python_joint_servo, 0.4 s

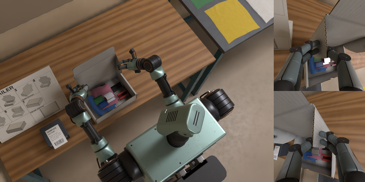R joints 5 -6 109 17 -75 91, 576 -125 1027, 62 37 -70, 12 -92 -38, 0, tips 0 -10 146, 12 7 146, -12 8 146. L joints 7 -6 108 18 -75 90, 581 123 1026, 61 -38 -70, -14 -92 37, 0, tips 0 10 145, 12 -6 146, -12 -7 146. Torso joints 851. Base. Camera -25 294 2476, 27 -26 -93, -57 -82 6
right.servo_j([0.096, -0.109, 1.909, 0.298, -1.312, 1.585])
right.gripper.move(0.000)
right.move_thumb(0.000, -0.010, 0.146)
right.move_index(0.012, 0.007, 0.146)
right.move_middle(-0.012, 0.008, 0.146)
left.servo_j([0.116, -0.103, 1.884, 0.312, -1.316, 1.566])
left.gripper.move(0.000)
left.move_thumb(0.000, 0.010, 0.145)
left.move_index(0.012, -0.006, 0.146)
left.move_middle(-0.012, -0.007, 0.146)
torso.move(0.851)
base.move(0.000, 0.000, 0.000)

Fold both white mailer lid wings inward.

right.servo_j([0.075, -0.112, 1.908, 0.334, -1.263, 1.620])
right.move_thumb(0.000, 0.015, 0.132)
right.move_index(0.012, -0.019, 0.132)
right.move_middle(-0.012, -0.012, 0.136)
left.servo_j([0.096, -0.111, 1.883, 0.343, -1.270, 1.601])
left.move_thumb(0.000, -0.015, 0.130)
left.move_index(0.012, 0.018, 0.132)
left.move_middle(-0.012, 0.013, 0.137)
